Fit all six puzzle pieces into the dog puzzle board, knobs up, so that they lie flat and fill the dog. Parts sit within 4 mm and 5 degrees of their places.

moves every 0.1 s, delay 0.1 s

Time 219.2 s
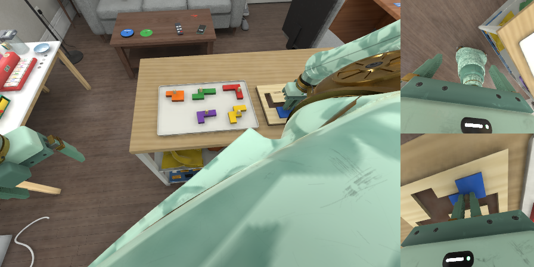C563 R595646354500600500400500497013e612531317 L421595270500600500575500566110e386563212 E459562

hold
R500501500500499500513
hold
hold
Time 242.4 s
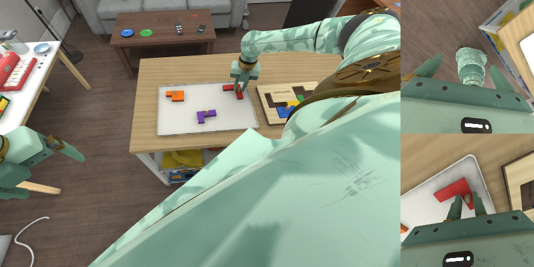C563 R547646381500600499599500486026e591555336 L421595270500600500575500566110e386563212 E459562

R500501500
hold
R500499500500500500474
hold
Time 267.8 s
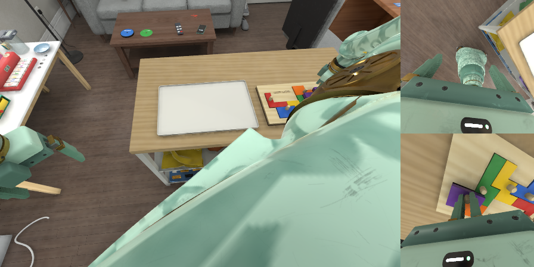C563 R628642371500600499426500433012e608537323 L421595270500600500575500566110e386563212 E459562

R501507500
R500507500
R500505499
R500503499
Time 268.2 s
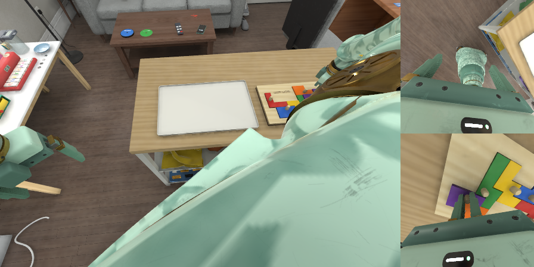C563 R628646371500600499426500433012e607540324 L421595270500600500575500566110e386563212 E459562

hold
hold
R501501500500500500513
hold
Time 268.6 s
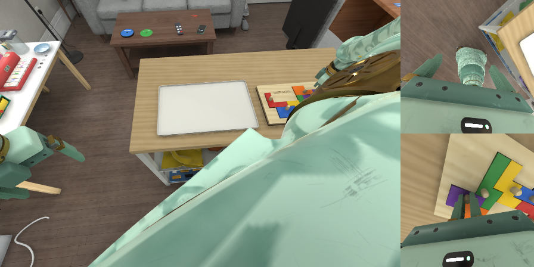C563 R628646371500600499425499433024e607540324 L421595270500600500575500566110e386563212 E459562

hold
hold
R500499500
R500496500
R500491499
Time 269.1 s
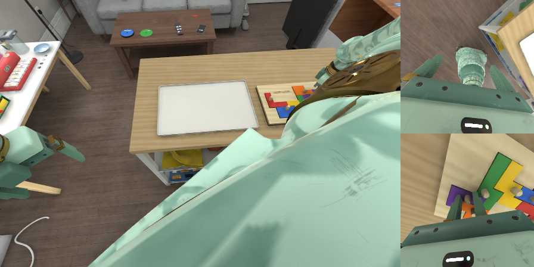C563 R628646371500600499426500433025e607539324 L421595270500600500575500566110e386563212 E459562

R500484499
R499478499
R497471498
R494465497500500500540
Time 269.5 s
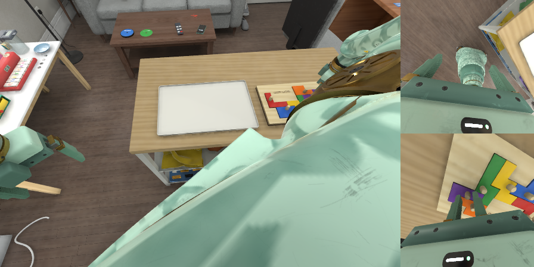C563 R628639371500600499426500433025e609532321 L421595270500600500575500566110e386563212 E459562

R490462495500500500540e508471483
R486460494499500500540
R484464494499500501540
R485470493499500501536
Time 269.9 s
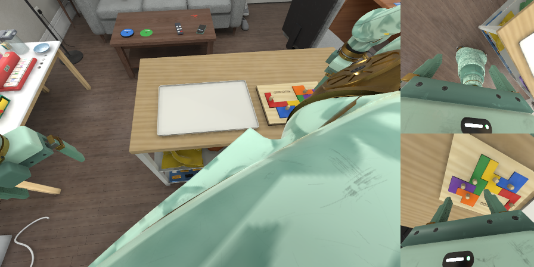C563 R624624369501600500426501433074e611522316 L421594270500600500575500566110e386563212 E459562

R487478495
R491486496
R496493498
hold
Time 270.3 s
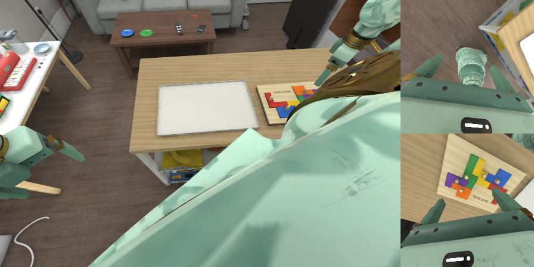C563 R619614367501600499426500433110e611513312 L421594270500600500575500566110e386563212 E459562

R500500500
hold
hold
hold
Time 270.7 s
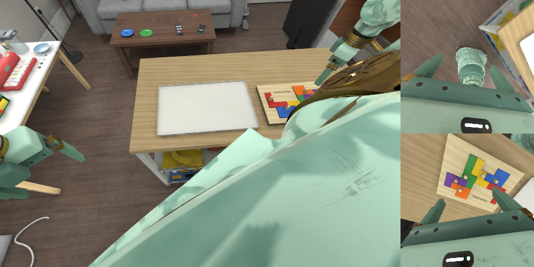C563 R619613367500600499426499433110e611513311 L421594270500600500575500566110e386563212 E459562

hold
hold
hold
hold
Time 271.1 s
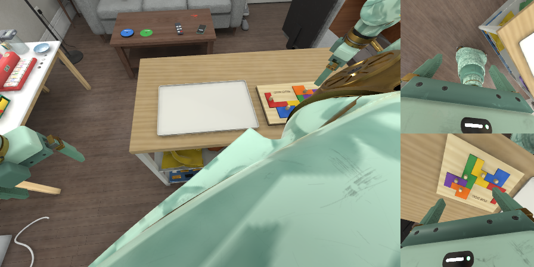C563 R619613367500600499426499433110e611513311 L421594270500600500575500566110e386563212 E459562

hold
hold
hold
hold
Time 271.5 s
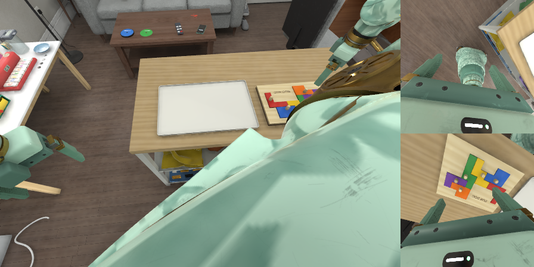C563 R619613367500600499426499433110e611513311 L421594270500600500575500566110e386563212 E459562

done
